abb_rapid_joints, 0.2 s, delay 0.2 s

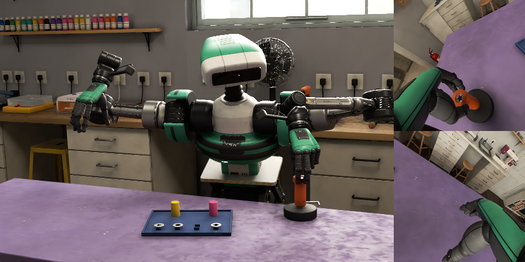R joints 130 87 -72 119 84 -100 45, 444 -366 1061, 0 0 -100, 96 -29 0, 96, tips 15 -12 123, 21 106 124, 4 106 125, -13 107 122, -28 104 102. L joints 147 72 -115 126 72 -86 76, 505 286 936, 0 0 -100, -92 -40 0, 30, tips 16 -25 124, 25 -68 125, 5 -71 125, -10 -41 57, -22 -41 51. Torso joints 127. Base. Camera 2161 484 1401, -94 -28 -19, -28 96 -3
T_ROB_R: MoveAbsJ [130.1,86.9,-72.1,119.2,84.2,-100.5,45.2], vmax, fine, tool0;
T_ROB_R: g_MoveTo 96.0;
T_ROB_R: Set_thumb [15.0,-12.0,123.1];
T_ROB_R: Set_index [21.1,105.6,124.2];
T_ROB_R: Set_middle [4.0,106.3,125.3];
T_ROB_R: Set_ring [-12.5,106.7,121.6];
T_ROB_R: Set_little [-28.1,104.4,102.2];
T_ROB_L: MoveAbsJ [147.5,71.6,-114.7,126.0,72.5,-85.6,75.6], vmax, fine, tool0;
T_ROB_L: g_MoveTo 29.6;
T_ROB_L: Set_thumb [16.2,-25.1,123.9];
T_ROB_L: Set_index [25.3,-68.0,125.1];
T_ROB_L: Set_middle [5.2,-71.3,125.0];
T_ROB_L: Set_ring [-10.1,-40.8,57.1];
T_ROB_L: Set_little [-21.7,-41.5,51.3];
Set_torso [126.7];
Set_base [0.0,0.0,0.0];

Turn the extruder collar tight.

T_ROB_R: MoveAbsJ [130.1,86.8,-72.2,119.0,84.1,-100.5,45.1], vmax, fine, tool0;
T_ROB_L: MoveAbsJ [142.4,82.5,-110.4,118.9,95.0,-65.1,10.3], vmax, fine, tool0;
T_ROB_L: g_MoveTo 14.9;
T_ROB_L: Set_thumb [19.3,-64.8,106.1];
T_ROB_L: Set_index [21.3,-47.4,118.0];
T_ROB_L: Set_middle [5.3,-49.4,116.2];
T_ROB_L: Set_ring [-10.0,-42.5,55.9];
T_ROB_L: Set_little [-21.3,-41.5,50.9];
Set_base [-0.1,0.0,0.0];
